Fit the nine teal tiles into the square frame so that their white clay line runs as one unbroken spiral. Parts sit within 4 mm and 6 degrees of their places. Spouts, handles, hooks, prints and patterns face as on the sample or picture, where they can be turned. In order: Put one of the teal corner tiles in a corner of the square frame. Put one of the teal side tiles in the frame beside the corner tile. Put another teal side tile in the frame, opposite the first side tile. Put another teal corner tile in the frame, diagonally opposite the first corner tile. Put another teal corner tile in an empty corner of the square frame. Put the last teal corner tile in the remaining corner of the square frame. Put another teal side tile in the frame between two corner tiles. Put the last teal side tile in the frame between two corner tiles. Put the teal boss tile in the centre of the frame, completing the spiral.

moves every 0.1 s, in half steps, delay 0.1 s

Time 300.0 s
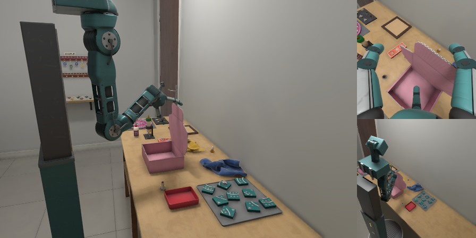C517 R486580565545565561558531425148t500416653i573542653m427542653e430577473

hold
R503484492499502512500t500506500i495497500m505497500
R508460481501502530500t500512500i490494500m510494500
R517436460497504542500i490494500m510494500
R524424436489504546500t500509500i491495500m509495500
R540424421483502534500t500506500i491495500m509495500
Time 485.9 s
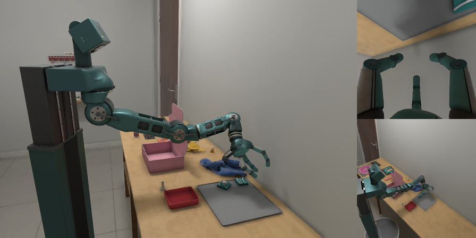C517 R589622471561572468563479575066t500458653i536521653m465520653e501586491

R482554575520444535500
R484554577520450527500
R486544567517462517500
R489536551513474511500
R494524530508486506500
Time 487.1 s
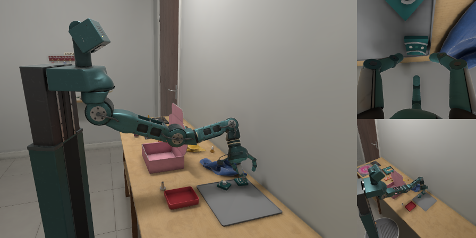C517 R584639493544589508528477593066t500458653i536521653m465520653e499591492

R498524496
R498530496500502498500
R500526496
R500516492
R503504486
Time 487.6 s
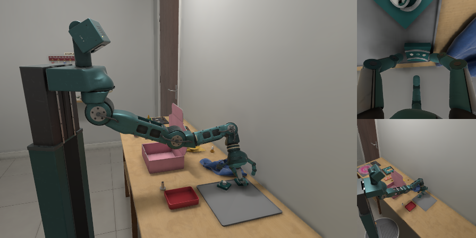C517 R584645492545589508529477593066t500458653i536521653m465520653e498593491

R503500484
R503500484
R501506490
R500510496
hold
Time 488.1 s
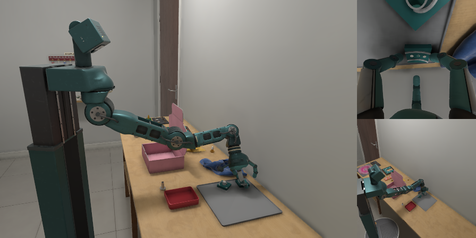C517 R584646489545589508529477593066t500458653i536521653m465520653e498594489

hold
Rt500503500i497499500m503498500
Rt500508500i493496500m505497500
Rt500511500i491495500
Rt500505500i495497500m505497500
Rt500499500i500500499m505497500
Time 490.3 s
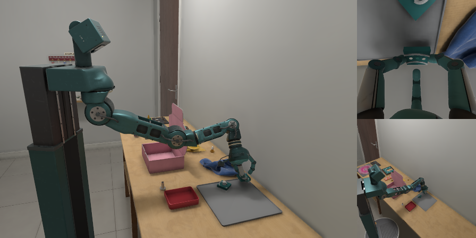C517 R584638489545589508528477593040t500466652i531518653m487508647e499593489

R487480487504454492500
R493476482500438494500
R495482478498428498500t500517494i477488491m502499500
R496492474496424502500i477487491
R496502474494424504500i477487491
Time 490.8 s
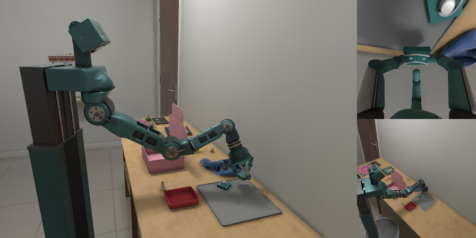C517 R582633486541586530485474595040t500466652i531518653m487507646e494603481

R494510474494424504500i477488491
R491516477496428502500t500516495i478488492
R493518484496434500500i478489492m499501500
R495524490498446500500t500515495i479489492m498501501
R494530496500460500500i480489493
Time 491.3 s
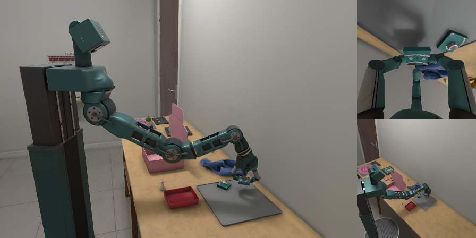C517 R579636480513589544429477567039t500466652i531518653m489506646e496600471

R496532498500478500500i480490493m498501501
R500530500i479489492m499500500
R500526500
R498522500
R500514500i479489492
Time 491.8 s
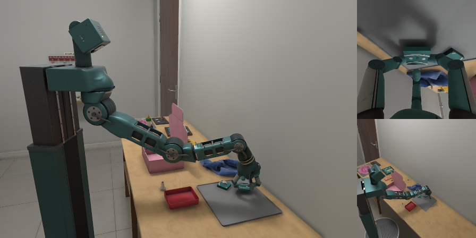C517 R578644480504589545418477552040t500466652i531518653m487507646e497599469

R500508500t500512497i484492495
Rt500504499i494497499
Rt500499500i501500500
Rt500499500i501501500m499501500
Rt500499500i501501500m498501501
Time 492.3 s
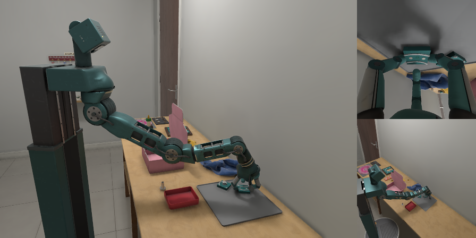C517 R578646480505589545418477553042t500465653i532519653m487507646e496600469

Rt500498500i501501500m497502501
Rt500495500i504502500m492505502
Rt500494499i504502499m485509503
Rt500497499i502501499m484509504
Rt500501500i499500500m487507504
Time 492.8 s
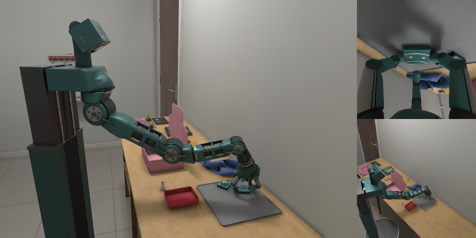C517 R578646480504589545418477553054t500460653i536521653m480512648e496600469

Ri497499500
R500496500m496502501
R500492500
hold
hold
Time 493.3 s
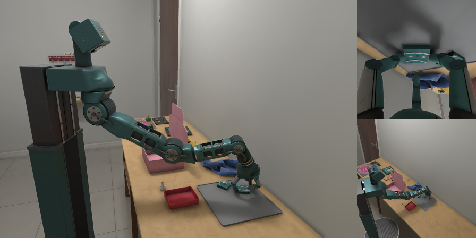C517 R578645480504589545418477553062t500461653i535520652m467519652e496600469

hold
R500492500
R500482500500502500500
R502466500498510500500
R502458500496522500500t500498500i501501500m498501501
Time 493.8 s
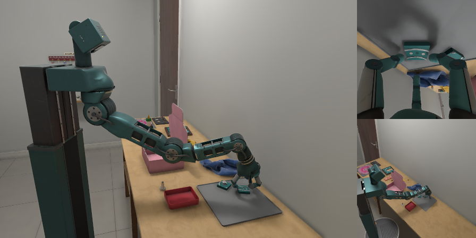C517 R578642480505589545419477554062t500461653i534520652m466519652e496599469

R504466500494542502500
R506484500494562502500m498501500
R506494500494572498500
R504498498496576496500
R504496496500576494500
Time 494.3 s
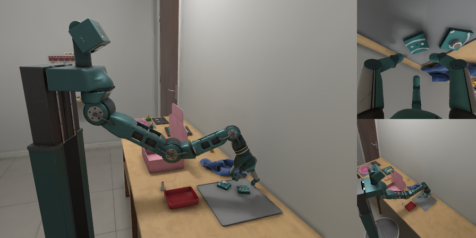C517 R580636479526591533453481586065t500459653i535520652m465520652e495602475

R504494496502576492500
R504496496504576492500
R502500496508574492500
R502504494509570490500
R500506494507564490500
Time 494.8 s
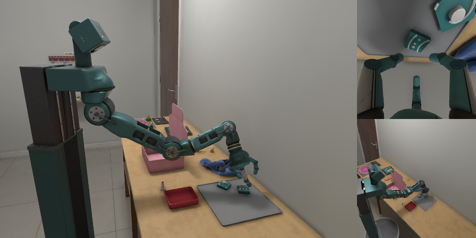C517 R581636477548587512518477596066t500459653i535520652m464521652e495603482

R498506494504552492500
R498506496502538492500
R500508498500520496500
R500510500
R500506500500500500500
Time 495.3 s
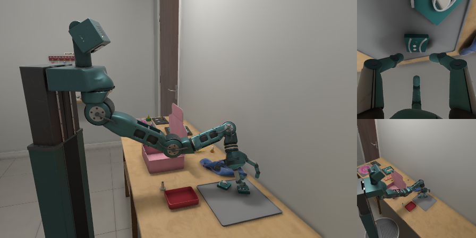C517 R581638476554584495548473583066t500459653i535520652m464521652e495601485

hold
hold
hold
R500512500502502500500
R500526498502504500500
R500532498
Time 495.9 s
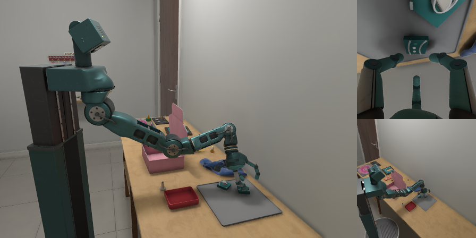C517 R581640476555584496549472583066t500459653i535520652m464521652e495601485

R500530498500502500500
R498522500
R500512500
R500504500
R500502500
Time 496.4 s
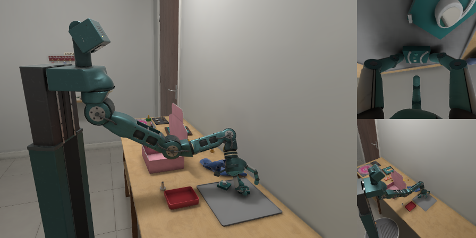C517 R581646475554584495550472582066t500459653i535520652m464521652e494603485

Rt500503500i498499500m502499500
Rt500509500i493496500m507496500
Rt500502500i499499500m501499500
Rt500506499i493496499m507496499
Rt500510496i485492495m513493496
Rt500517494i478487491m521488492
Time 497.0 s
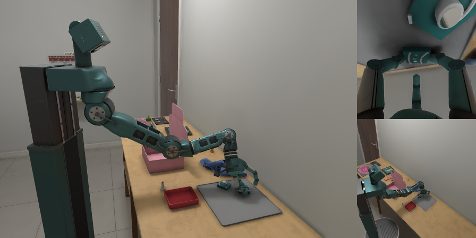C517 R581646476554584495550473582058t500463653i533519653m468518652e494603485

R500498500
R500488500t500518495i478487492m511494496
R500474500m504498499
R500462500
R500460500
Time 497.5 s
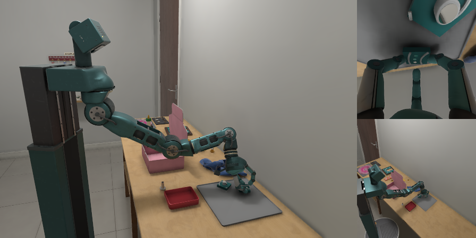C517 R581643476554584495550472582039t500466652i531518652m489507645e495602485

R500472500
hold
hold
hold
R502468500492486500500
